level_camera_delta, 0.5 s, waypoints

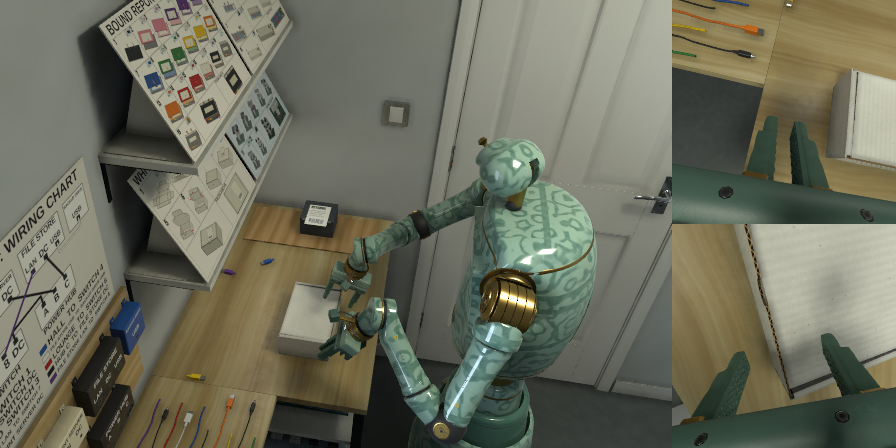R 70 1290 1321, -31 95 5, -94 -31 14, 70. L 27 1215 1052, -63 77 9, 15 1 99, 14. Base. Camera 1375, 3 61 79, 100 -5 0

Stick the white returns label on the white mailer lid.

R485453594519533523485 L482501560516507474497
